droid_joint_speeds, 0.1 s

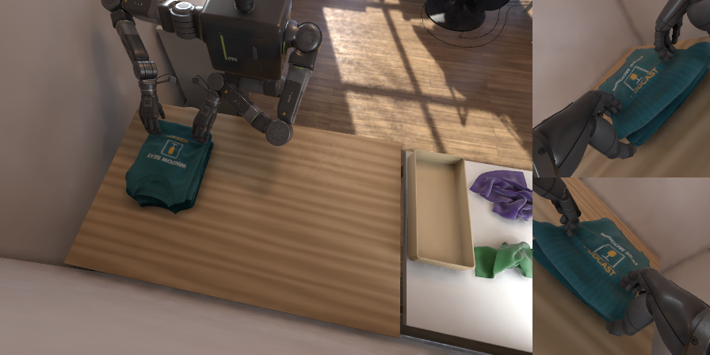R joints 102 105 -129 143 -144 42 -135, 292 -328 95, 8 1 -100, 98 21 8, 71, tips 15 4 124, 21 89 125, 4 90 125, -12 89 122, -27 89 109. L joints 54 -2 -94 119 4 -109 85, 288 -134 95, 20 -6 -98, -94 27 -21, 70, tips 15 -4 124, 21 -90 125, 4 -90 125, -13 -89 122, -27 -91 109. Torso joints 312. Base. Camera 840 287 1070, -39 -11 -92, -24 97 -1

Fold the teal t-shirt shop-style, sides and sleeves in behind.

[0.01, -0.03, 0.00, 0.00, -0.01, 0.01, 0.03, 0.26, 0.000, 0.000, 0.000, 0.000, 0.000, 0.000, 0.000, 0.000, 0.000, 0.000, 0.000, 0.000, 0.000, 0.000, 0.000, 0.01, 0.04, 0.01, 0.01, 0.00, 0.03, -0.01, 0.27, 0.000, 0.000, 0.000, 0.000, 0.000, 0.000, 0.000, 0.000, 0.000, 0.000, 0.000, 0.000, 0.000, 0.000, 0.000, 0.000, 0.000, 0.000, 0.00]
